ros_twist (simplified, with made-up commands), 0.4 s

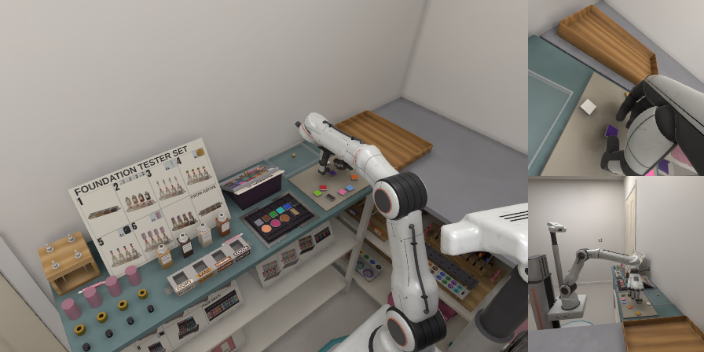R 632 -286 26, -1 0 -100, -15 -99 0, 17, tips 24 39 155, 25 94 156, 8 62 105, -14 57 94, -30 56 85. Base. Camera -45 585 930, 60 -46 -66, -61 -79 0

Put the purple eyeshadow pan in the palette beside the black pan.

twist: {linear: {x: 0.002, y: -0.001, z: -0.028}, angular: {x: 0.00, y: 0.00, z: 0.00}}
gripper: {position: 0.014}
thumb: {thumb_x: 0.000, thumb_y: 0.005, thumb_z: 0.000}
index: {index_x: 0.000, index_y: -0.004, index_z: -0.001}
middle: {middle_x: 0.000, middle_y: 0.000, middle_z: 0.000}
ring: {ring_x: -0.002, ring_y: 0.000, ring_z: 0.002}
little: {little_x: 0.000, little_y: 0.000, little_z: 0.000}
cmd_vel: {linear: {x: 0.000, y: 0.000}, angular: {z: 0.000}}
